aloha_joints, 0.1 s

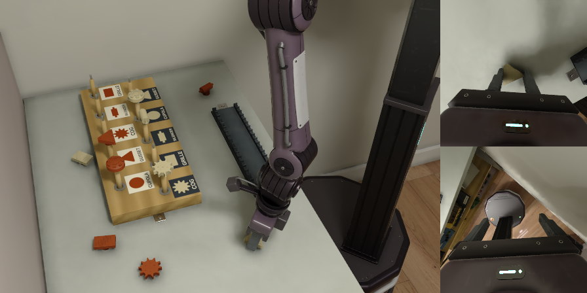R joints -27 11 -21 132 -1 -103 25, 278 -130 988, 0 0 -100, 0 -100 0, 110. L joints 25 86 -128 84 25 1 99, 69 570 819, 20 2 -98, 11 -99 0, 41. Torso joints 909. Base. Camera -206 1250 1788, 34 -64 -69, -88 -48 0
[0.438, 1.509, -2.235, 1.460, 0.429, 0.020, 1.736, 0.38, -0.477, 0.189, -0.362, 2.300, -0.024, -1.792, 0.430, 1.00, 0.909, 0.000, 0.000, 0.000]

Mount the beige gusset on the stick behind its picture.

[0.446, 1.531, -2.229, 1.482, 0.416, 0.021, 1.721, 0.29, -0.477, 0.189, -0.361, 2.300, -0.024, -1.791, 0.429, 1.00, 0.910, 0.000, 0.000, -0.001]
